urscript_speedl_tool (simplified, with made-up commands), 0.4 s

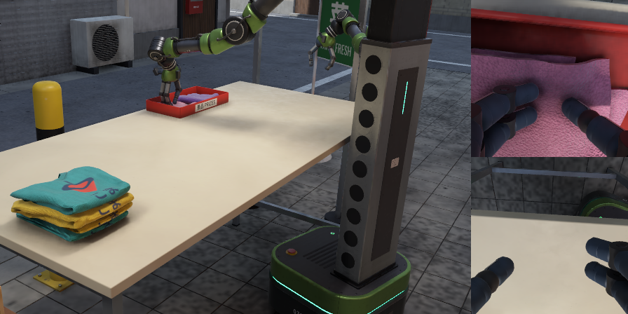R 417 466 2529, -19 96 -20, 90 8 -43, 62, tips 0 -40 145, 12 39 147, -12 38 147. L -237 568 2133, 1 100 2, 55 -2 84, 20, tips 0 20 146, 12 -18 147, -12 -18 147. Base. Camera 603, 1 35 94, 100 -4 0

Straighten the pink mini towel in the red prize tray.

right: speedl(in_tool([0.000, 0.000, 0.000, 0.00, 0.00, 0.00]), a=5)
right: rq_move(130)
right: set_thumb([0.000, 0.000, 0.000])
right: set_index([0.000, 0.000, 0.000])
right: set_middle([0.000, 0.000, 0.000])
left: speedl(in_tool([0.005, -0.022, -0.001, 0.00, 0.00, 0.00]), a=5)
left: rq_move(207)
left: set_thumb([0.000, -0.001, -0.003])
left: set_index([0.000, -0.003, -0.001])
left: set_middle([0.000, -0.005, -0.002])
set_base([0.000, 0.000, 0.000])
